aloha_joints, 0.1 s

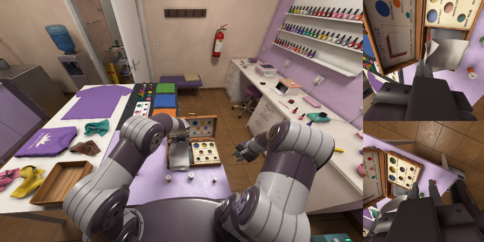R joints 38 -8 58 94 26 34 -1, 350 -348 1019, 21 15 -97, -83 -49 -25, 28. L joints -32 16 43 77 -29 26 -39, 497 -32 1034, 40 0 -91, -91 10 -40, 2. Torso joints 782. Base. Camera 23 -7 1661, 70 -4 -71, -6 -100 0
[-0.565, 0.274, 0.757, 1.348, -0.510, 0.454, -0.681, 0.02, 0.667, -0.134, 1.021, 1.637, 0.454, 0.595, -0.009, 0.30, 0.782, 0.000, 0.000, 0.000]

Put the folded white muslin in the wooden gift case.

[-0.557, 0.310, 0.780, 1.301, -0.572, 0.430, -0.621, 0.00, 0.667, -0.133, 1.021, 1.636, 0.453, 0.596, -0.009, 0.30, 0.782, 0.000, 0.000, 0.000]
